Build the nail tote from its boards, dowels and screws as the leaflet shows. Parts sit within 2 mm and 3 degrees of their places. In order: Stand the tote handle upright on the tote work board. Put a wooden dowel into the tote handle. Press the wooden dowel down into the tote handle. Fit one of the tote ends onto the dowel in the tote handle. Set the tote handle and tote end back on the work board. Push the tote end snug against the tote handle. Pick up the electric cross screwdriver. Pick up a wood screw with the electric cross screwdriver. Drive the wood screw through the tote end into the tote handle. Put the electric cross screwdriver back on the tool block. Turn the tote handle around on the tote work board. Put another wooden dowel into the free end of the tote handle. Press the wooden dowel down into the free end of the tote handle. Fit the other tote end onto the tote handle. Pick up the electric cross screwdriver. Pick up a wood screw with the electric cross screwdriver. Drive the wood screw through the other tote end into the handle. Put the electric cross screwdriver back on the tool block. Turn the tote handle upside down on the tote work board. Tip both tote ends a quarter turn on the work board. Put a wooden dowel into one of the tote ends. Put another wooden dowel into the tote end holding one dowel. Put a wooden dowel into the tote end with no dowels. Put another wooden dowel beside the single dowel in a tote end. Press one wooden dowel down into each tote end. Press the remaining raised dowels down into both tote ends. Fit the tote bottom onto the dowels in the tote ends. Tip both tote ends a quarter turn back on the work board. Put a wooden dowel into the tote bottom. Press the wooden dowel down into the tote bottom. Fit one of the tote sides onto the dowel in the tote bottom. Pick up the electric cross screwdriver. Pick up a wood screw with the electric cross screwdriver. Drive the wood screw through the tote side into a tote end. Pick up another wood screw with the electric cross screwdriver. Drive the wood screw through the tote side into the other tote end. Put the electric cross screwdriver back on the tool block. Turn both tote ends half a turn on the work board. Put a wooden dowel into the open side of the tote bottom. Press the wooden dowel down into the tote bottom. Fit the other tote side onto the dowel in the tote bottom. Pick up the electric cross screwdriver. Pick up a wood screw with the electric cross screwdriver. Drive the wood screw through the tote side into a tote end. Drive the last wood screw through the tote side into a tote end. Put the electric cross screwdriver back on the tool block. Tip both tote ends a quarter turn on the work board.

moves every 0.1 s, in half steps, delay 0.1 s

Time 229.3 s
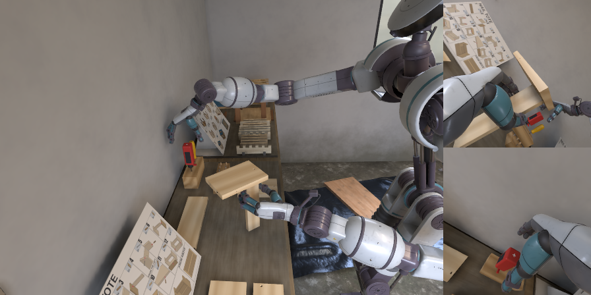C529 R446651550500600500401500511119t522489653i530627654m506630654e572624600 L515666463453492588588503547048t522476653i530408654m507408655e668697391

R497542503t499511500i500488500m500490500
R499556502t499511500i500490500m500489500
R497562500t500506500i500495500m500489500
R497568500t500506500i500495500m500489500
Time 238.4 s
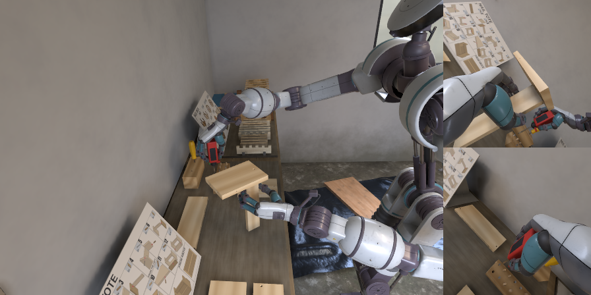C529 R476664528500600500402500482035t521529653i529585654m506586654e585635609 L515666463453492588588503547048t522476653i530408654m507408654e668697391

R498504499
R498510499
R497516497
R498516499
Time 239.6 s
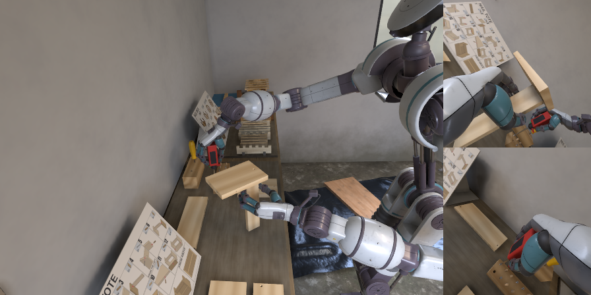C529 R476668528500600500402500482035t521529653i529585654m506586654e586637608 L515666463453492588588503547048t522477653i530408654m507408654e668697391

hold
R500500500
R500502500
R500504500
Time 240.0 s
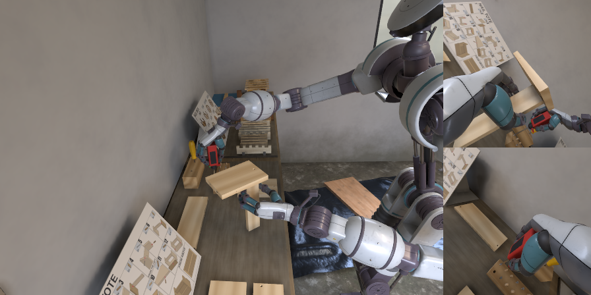C529 R476668528500600500402500482035t521529653i529585654m506586654e586637608 L515667463453492588588503547048t522477653i530408654m507408654e668697391

R498506499
R498506499
R500506500
hold
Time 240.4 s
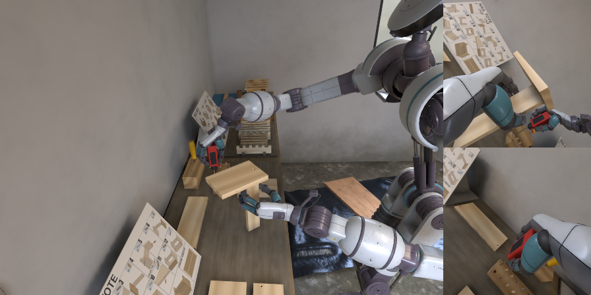C529 R476669527500600500402500482035t521529653i529585654m506586654e586637608 L515666463453492588588503547048t522477653i530408654m507408654e668697391

hold
hold
hold
hold
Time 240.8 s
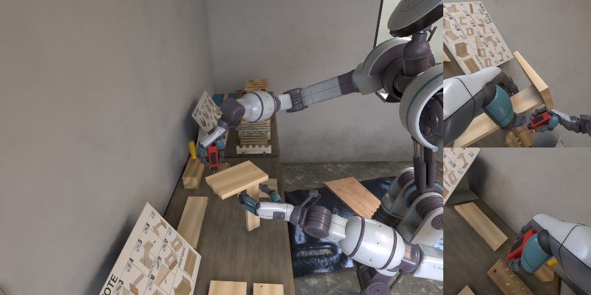C529 R476669528500600500402500482035t521529653i529585654m506586654e586638608 L515667463453492588588503547048t522477653i530408654m507408654e668697391

Lt498460488m500514497
hold
Rt504538487m500485495
hold
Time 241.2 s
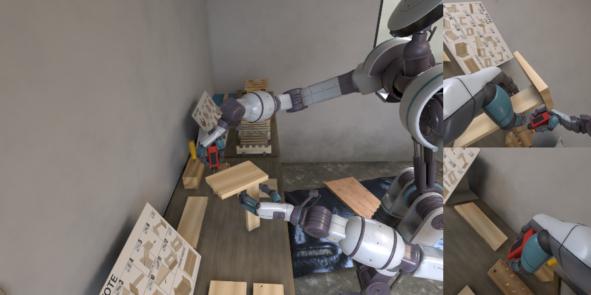C529 R476669528500600500402500482035t521529653i529585654m506586654e586638608 L515666463453492588588503547048t522477653i530408654m507408655e668697391

R497496500
R497492500
R498480499
R498468499
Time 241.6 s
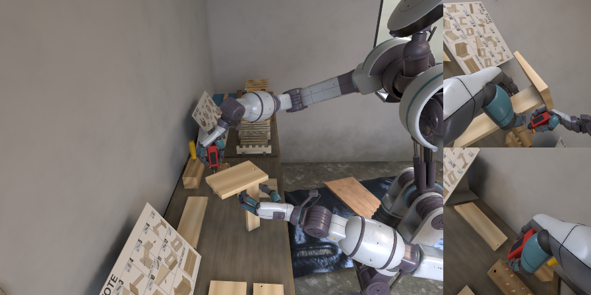C529 R476669528501600500402501482035t522529653i529585654m505586654e586637608 L515667463453492588588503547048t522477653i530408654m507408655e668697392

R498454499
R501446498
R507434488500496500500
R513424477500490500500
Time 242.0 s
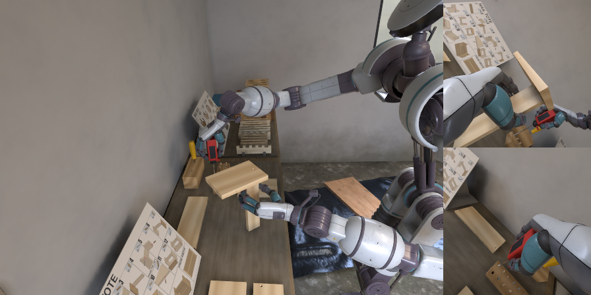C529 R476660527500600500402500482035t522529653i529585654m505586654e584635608 L515666463453492588588503547048t522477653i530408654m507408655e668697392

R523418459501482498500
R532418444500478497500e473464491
R538416433498474499500e470464489
R541416433500474500500
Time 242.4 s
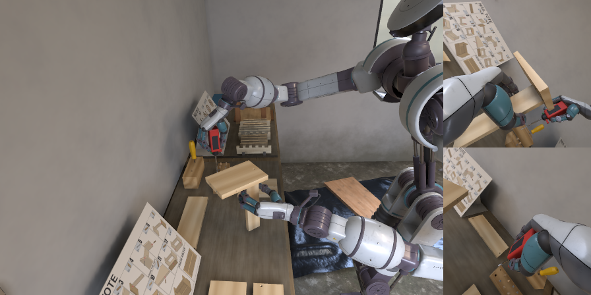C529 R482644519501600500405500470035t522529653i529585654m505586654e580629607 L515666463453492588588503547048t522477653i530408654m507408655e668697392

R541416433501472498500
R541414433500472497500
R540414432498472499500
R541416433498472499500
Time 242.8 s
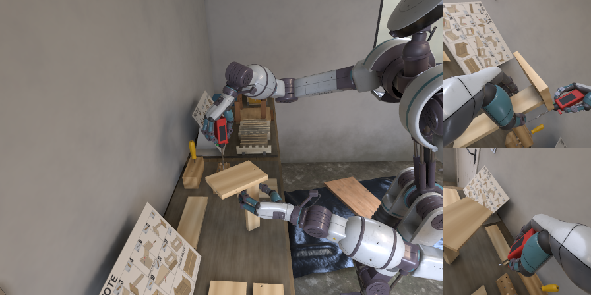C529 R490627505501600500412501452035t522529653i529585654m505585654e573622603 L515666463453492588588503547048t522477653i530408654m507408655e668697392

R541416433500472500500
R541416433501472498500
R541416430500472497500
R540414432498472499500e461450456
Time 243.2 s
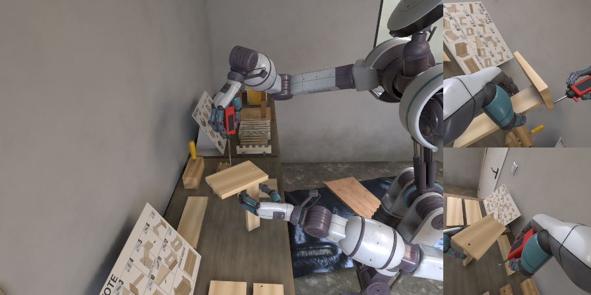C529 R499610492500600501423501436035t522529653i529585654m505585654e566615596 L515666463453492588588503547048t522477653i530408654m507408655e668697392

R540416432498472499500
R541420433500472500500
R542442429498474499500
R543464427500474500500
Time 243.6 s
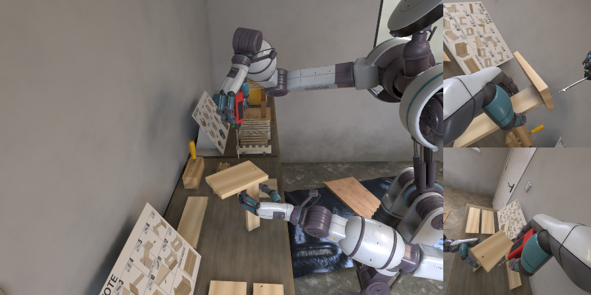C529 R507594478500600501437501422035t522529653i529585654m505585654e558605587 L515666463453492588588503547048t522477653i530408654m507408655e668697392

R540494435500478500500
R531514448500484500500
R518528471500492497500
R506524489
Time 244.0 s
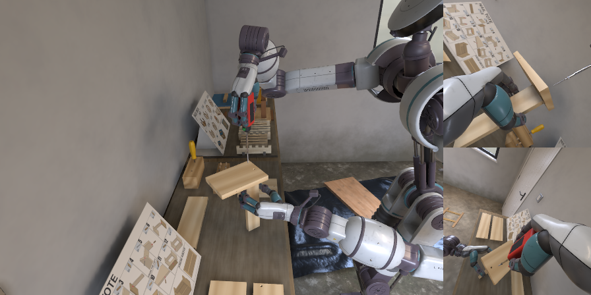C529 R515594466500600501448501414035t522529653i529585654m505586654e554603578 L515667462453492588588503547048t522477653i530408654m507408655e668697392

R498512499
hold
R500500500
hold
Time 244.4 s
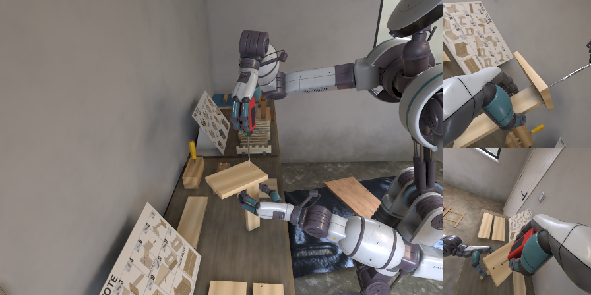C529 R515596465501600501448501414035t522529653i529585654m505585654e554606577 L515666463453492588588503547048t522477653i530408654m507408655e668697391

hold
R497498500
R499500502
R503502503
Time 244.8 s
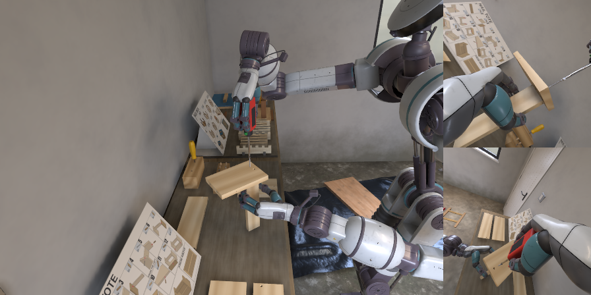C529 R515596465501600501448501414035t522529653i529585654m505585654e554606578 L515666463453492588588503547048t522477653i530408654m507408655e668697391

R509504502t502538487i500473492
R512506504
R513508503
R510508503
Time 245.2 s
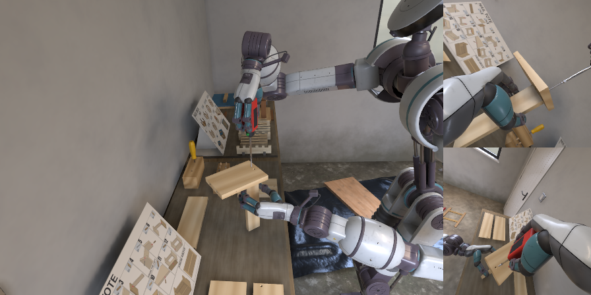C529 R517598466501600501448501414035t521529653i529585655m505586654e554607578 L515666463453492588588503547048t522477653i530408654m507408655e668697391

R509504502
hold
hold
hold
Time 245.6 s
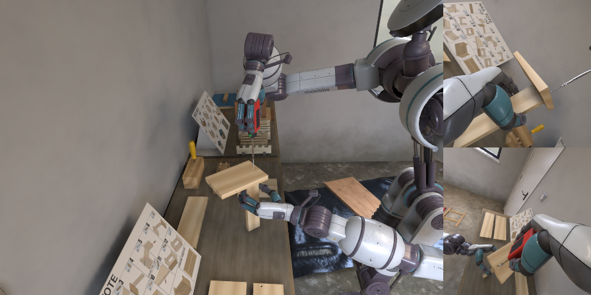C529 R519599466501600501448501414035t521529653i529585655m505586654e555608580 L515666463453492588588503547048t522477653i530408654m507408655e668697391

R500502500
R503504500
R503506500
R500504500
hold
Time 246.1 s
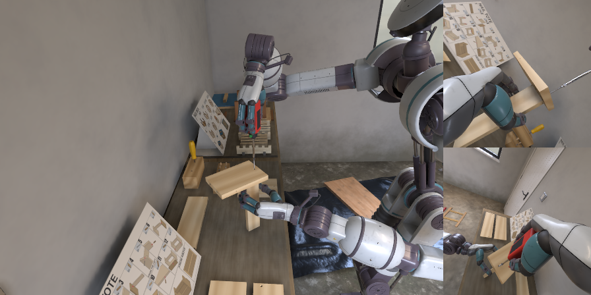C529 R519600466501600501448501414035t521529653i529585655m505586654e555608580 L515666463453492588588503547048t522477653i530408654m507408655e668697391

hold
hold
hold
R498500499
R498502499
